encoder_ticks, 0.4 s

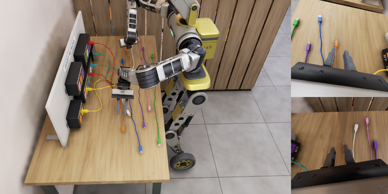R joints 93 46 -120 126 -120 109 -21, 358 -309 80, 16 -69 -71, -97 -23 0, 26. L joints 100 36 -127 111 -114 98 -25, 420 299 74, 16 69 -71, 98 -22 0, 26. Torso joints 440. Base. Camera 403 1137 1039, -9 -69 -72, -99 13 0
3110,2571,686,3480,678,3288,1814,26,3188,2455,601,3311,753,3168,1768,26,440,0,0,2048

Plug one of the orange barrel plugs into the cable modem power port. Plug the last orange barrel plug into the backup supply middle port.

3080,2566,686,3455,688,3289,1858,26,3177,2491,591,3286,756,3162,1778,26,440,0,0,2048
